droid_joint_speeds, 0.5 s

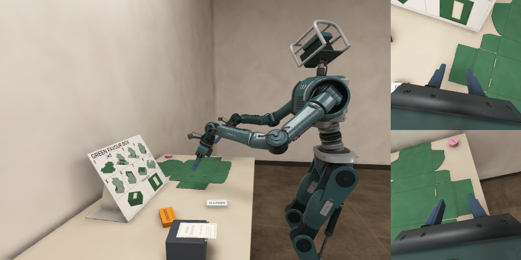R joints 44 37 -49 91 27 -65 42, 619 -228 917, 67 0 -74, 1 -100 1, 54. L joints 48 30 -39 71 37 -76 24, 641 283 899, 44 2 -90, 5 -100 0, 48. Torso joints 445. Base. Camera 346 1390 1266, 25 -96 -16, -97 -25 -4

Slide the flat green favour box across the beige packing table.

[0.41, -0.38, -0.03, -0.90, 0.31, -0.01, -0.47, 0.64, 0.20, -0.30, -0.08, -0.32, -0.15, 0.19, -0.03, 0.64, 0.000, 0.000, 0.000, 0.000]
